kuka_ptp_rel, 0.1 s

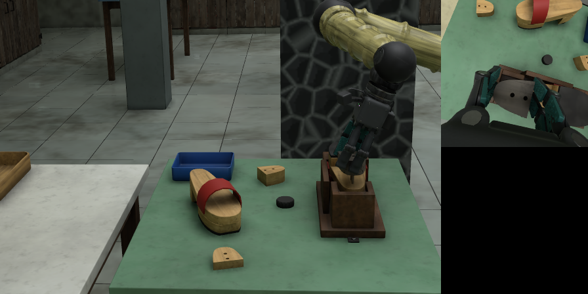R joints 109 14 89 113 -94 -94 -75, 610 156 167, 39 -6 -92, -12 -99 2, 63. Torso joints 463. Camera 930 1662 704, -3 -95 -31, -100 4 -3

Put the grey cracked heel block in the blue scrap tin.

PTP_REL {A1 0.18, A2 0.06, A3 0.34, A4 -0.30, A5 0.31, A6 -0.25, A7 -0.36}
GRIP(53.5)
